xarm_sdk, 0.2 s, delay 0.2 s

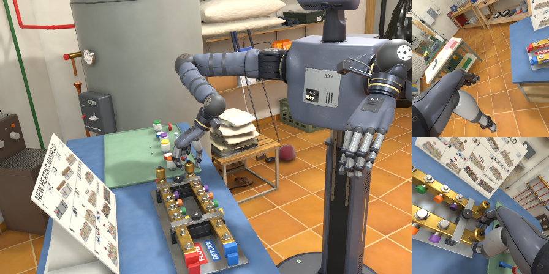R 449 -299 99, 0 -1 -100, 81 -59 0, 34, tips 15 22 125, 24 71 125, 6 72 125, -10 40 66, -22 39 60. L 500 300 307, 0 0 -100, -100 0 0, 96, tips 15 12 123, 21 -106 124, 4 -106 125, -13 -107 122, -28 -104 102. Base. Camera 1231 609 682, -64 -67 -38, -70 71 -8
right.set_servo_cartesian([449.3, -299.4, 98.9, 179.7, 0.2, 54.1])
right.set_gripper_position(299)
right.move_thumb(14.6, 22.4, 124.7)
right.move_index(23.7, 70.9, 125.3)
right.move_middle(6.4, 71.5, 125.3)
right.move_ring(-9.9, 40.3, 66.2)
right.move_little(-21.7, 39.5, 59.7)
left.set_servo_cartesian([500.3, 300.0, 306.9, -180.0, 0.0, -90.0])
left.set_gripper_position(850)
left.move_thumb(15.1, 12.0, 123.1)
left.move_index(21.1, -105.7, 124.2)
left.move_middle(4.0, -106.2, 125.3)
left.move_ring(-12.5, -106.9, 121.5)
left.move_little(-28.1, -104.4, 102.2)
base.move(0.0, 0.0, 0.0)

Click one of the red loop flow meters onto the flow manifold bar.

right.set_servo_cartesian([421.8, -336.2, 131.2, 179.7, -0.2, 62.7])
right.set_gripper_position(302)
right.move_thumb(14.2, 21.8, 124.8)
right.move_index(23.6, 71.0, 125.2)
right.move_middle(6.5, 71.6, 125.3)
right.move_ring(-10.0, 40.2, 65.8)
right.move_little(-21.5, 39.5, 59.9)
left.set_servo_cartesian([500.1, 299.9, 307.0, -180.0, 0.0, -90.0])
